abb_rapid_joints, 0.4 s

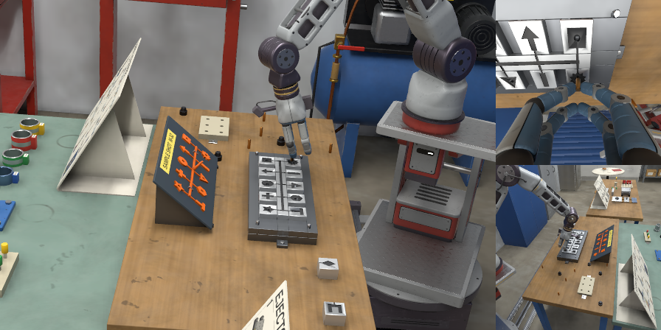R joints 36 34 106 11 56 115, 699 -247 81, -12 28 -95, -93 -38 1, 4, tips 18 -10 146, 18 10 146, -18 5 146, -18 -7 146. Torso joints 396. Base. Camera 2455 261 967, -83 -30 -46, -38 92 8
MoveAbsJ [35.7,34.4,105.7,10.9,55.8,114.8], vmax, fine, tool0;
g_MoveTo 4.1;
Set_thumb [18.4,-9.9,146.0];
Set_index [18.4,10.2,146.0];
Set_middle [-18.4,4.7,146.4];
Set_ring [-18.4,-7.4,146.0];
Set_torso [395.7];
Set_base [0.0,0.0,0.0];

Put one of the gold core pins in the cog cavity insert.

MoveAbsJ [35.6,34.5,106.0,10.9,55.5,114.8], vmax, fine, tool0;
g_MoveTo 0.0;
Set_thumb [18.4,-6.0,144.4];
Set_index [18.4,4.8,143.6];
Set_middle [-18.4,-1.9,143.5];
Set_ring [-18.4,-1.6,143.2];
